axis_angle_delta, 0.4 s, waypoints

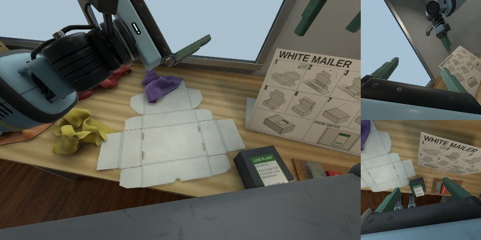R 469 -354 1161, 0 0 -100, 0 -100 0, 110. L 502 -69 1191, 39 -90 20, -60 -41 -68, 110. Base. Camera 193 -10 1282, 58 -8 -81, -14 -99 0

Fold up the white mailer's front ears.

right position: 0.0 0.0 0.0
left position: 1.7 2.1 -8.7; rotation: -0.01 0.97 0.23 44.8
